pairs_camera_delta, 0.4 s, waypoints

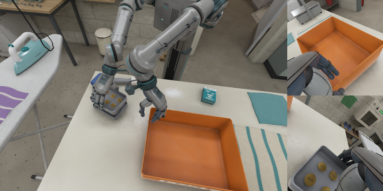R -168 17 658, -2 59 81, -51 69 -51, 93, tips 17 -16 120, 21 107 117, 4 105 123, -12 108 118, -28 100 99. L 20 82 527, -32 67 66, -91 -42 -2, 31, tips 15 -25 122, 21 -70 123, 4 -70 123, -12 -70 119, -27 -72 108. Camera 629, 2 -58 -82

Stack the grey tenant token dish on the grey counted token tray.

R: position x=+0 y=-1 z=+0 grip=-1 thumb thumb_x=-6 thumb_y=+15 thumb_z=+2 index index_x=+0 index_y=-11 index_z=+3 middle middle_x=+0 middle_y=-12 middle_z=+1 ring ring_x=+1 ring_y=-9 ring_z=+3 little little_x=+0 little_y=+0 little_z=+0 | L: position x=+3 y=+2 z=+0 rotation rx=+0.2 ry=-0.8 rz=-0.9 grip=-1 thumb thumb_x=+0 thumb_y=+0 thumb_z=+0 index index_x=+0 index_y=+0 index_z=-1 ring ring_x=+0 ring_y=-1 ring_z=+0 little little_x=+0 little_y=+1 little_z=+0
